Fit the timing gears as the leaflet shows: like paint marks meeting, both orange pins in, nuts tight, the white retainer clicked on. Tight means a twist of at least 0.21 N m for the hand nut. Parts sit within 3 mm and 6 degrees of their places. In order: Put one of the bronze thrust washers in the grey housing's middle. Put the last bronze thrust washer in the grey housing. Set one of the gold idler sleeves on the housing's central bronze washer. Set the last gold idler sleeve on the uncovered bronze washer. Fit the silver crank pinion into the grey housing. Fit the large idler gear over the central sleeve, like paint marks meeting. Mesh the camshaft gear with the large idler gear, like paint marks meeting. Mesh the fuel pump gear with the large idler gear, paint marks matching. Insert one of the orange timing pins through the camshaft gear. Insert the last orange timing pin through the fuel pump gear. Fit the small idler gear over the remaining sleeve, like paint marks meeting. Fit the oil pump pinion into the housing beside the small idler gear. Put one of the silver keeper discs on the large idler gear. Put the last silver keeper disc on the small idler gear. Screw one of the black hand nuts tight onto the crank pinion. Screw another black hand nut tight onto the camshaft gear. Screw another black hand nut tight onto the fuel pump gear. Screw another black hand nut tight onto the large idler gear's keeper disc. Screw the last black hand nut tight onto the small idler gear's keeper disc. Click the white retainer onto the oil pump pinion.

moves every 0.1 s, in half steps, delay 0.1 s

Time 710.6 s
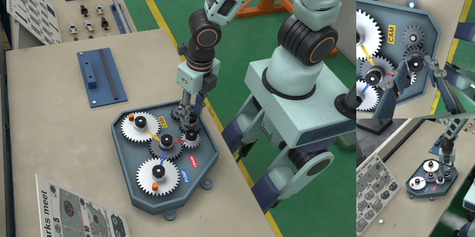C549 R524679410500600500572501570040e570535417

hold
hold
hold
hold
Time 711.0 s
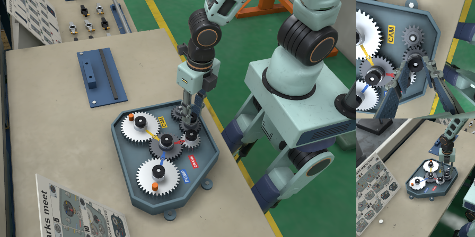C549 R524679410500600500572500570031e570535417

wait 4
R499500498500500500515
R499500498500500500509
hold
hold
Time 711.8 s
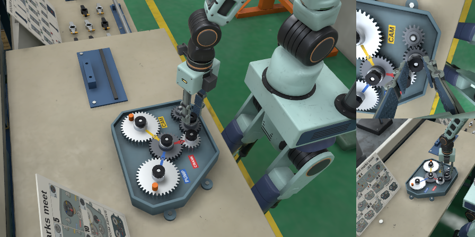C549 R523679410500600500572501570038e570535417

hold
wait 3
R501500502500500500478
hold
R500500500
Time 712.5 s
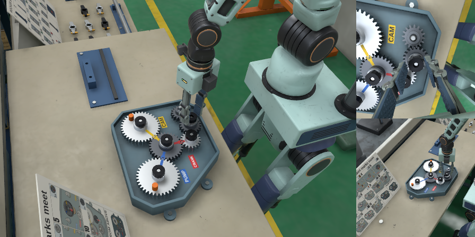C549 R524679410500600500572500570039e570535417

hold
hold
hold
hold
